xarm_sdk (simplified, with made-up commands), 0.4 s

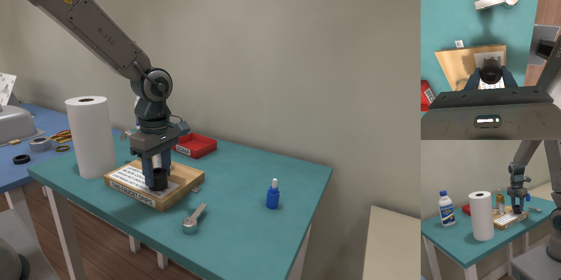R 423 -39 64, 0 1 -100, -99 -15 0, 47. Camera 100 -495 385, 69 61 -38, 67 -75 1
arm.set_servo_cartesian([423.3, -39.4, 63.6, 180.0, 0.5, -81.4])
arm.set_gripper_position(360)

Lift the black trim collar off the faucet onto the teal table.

arm.set_servo_cartesian([424.1, -39.8, 57.5, 180.0, 0.6, -81.4])
arm.set_gripper_position(324)
